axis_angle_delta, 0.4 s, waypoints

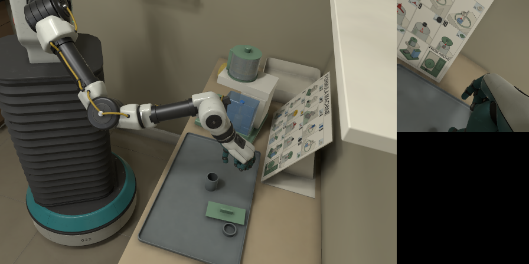R 541 -572 888, 4 10 -99, 85 -52 -2, 36, tips 15 11 124, 15 81 125, 6 43 74, -10 40 65, -21 39 59. Base. Camera 158 -1181 1633, 27 69 -67, 96 -27 11

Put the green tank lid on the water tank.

position: -5.2 -9.9 -6.1; rotation: -0.80 0.25 0.54 7.5; gripper: 3.8; thumb: 0.0 0.0 0.0; index: 0.0 0.1 0.0; middle: 0.0 0.0 0.1; ring: 0.0 0.0 0.0; little: 0.0 0.0 0.1
base: 0.0 0.0 0.0
